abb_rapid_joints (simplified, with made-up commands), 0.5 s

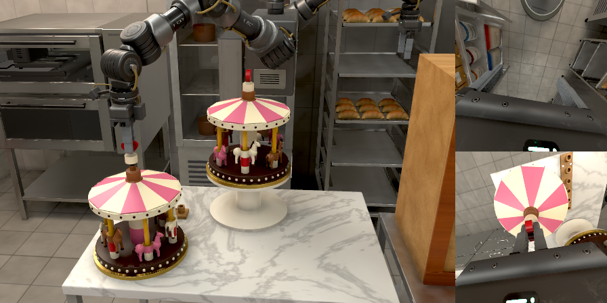R joints 37 136 -141 65 5 59 58, -261 -775 315, 0 0 -100, -6 100 0, 12. L joints 131 -10 -115 70 -74 48 168, 527 -25 417, 0 0 -100, 0 100 0, 110. Torso joints 879. Base. Camera 162 -1761 755, -16 90 -40, 99 16 -2
T_ROB_R: MoveAbsJ [37.2,135.6,-140.8,65.3,5.5,59.1,57.5], v10, fine, tool0;
T_ROB_R: g_MoveTo 11.6;
T_ROB_L: MoveAbsJ [130.7,-9.9,-114.9,70.2,-74.5,48.4,167.7], v10, fine, tool0;
T_ROB_L: g_MoveTo 110.0;
Set_torso [879.1];
Set_base [0.0,0.0,0.0];

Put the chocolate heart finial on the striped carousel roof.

T_ROB_R: MoveAbsJ [39.3,134.6,-141.7,65.5,4.7,57.4,57.5], v50, fine, tool0;
T_ROB_R: g_MoveTo 8.9;
T_ROB_L: MoveAbsJ [130.7,-9.9,-114.9,70.1,-74.5,48.4,167.7], v10, fine, tool0;
Set_base [0.1,0.0,0.0];
